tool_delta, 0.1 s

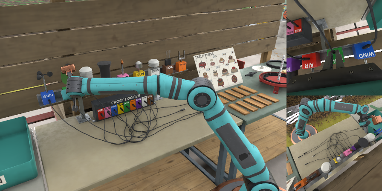R -405 538 1101, -40 58 71, -87 0 -49, 10. Camera 768, -2 44 90, 100 4 0

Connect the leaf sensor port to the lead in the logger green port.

R500499501500500500490
